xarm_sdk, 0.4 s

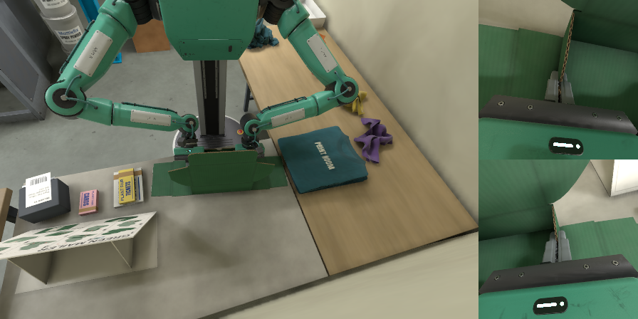R 547 -113 49, 81 -1 -59, -2 -100 0, 2. L 524 121 21, 48 -1 -88, -1 -100 0, 2. Base. Camera 957 -42 863, -50 13 -85, 13 99 8
right.set_servo_cartesian([546.9, -113.2, 48.8, -179.9, -53.9, -1.0])
right.set_gripper_position(16)
left.set_servo_cartesian([523.9, 121.4, 20.9, 179.9, -28.7, -0.7])
left.set_gripper_position(19)
base.move(0.0, 0.0, 0.0)

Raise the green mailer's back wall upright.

right.set_servo_cartesian([548.1, -113.3, 47.9, -179.9, -53.8, -1.0])
right.set_gripper_position(201)
left.set_servo_cartesian([525.3, 123.3, 7.3, 180.3, -29.0, -0.5])
left.set_gripper_position(2)
base.move(-0.1, 0.0, 0.0)
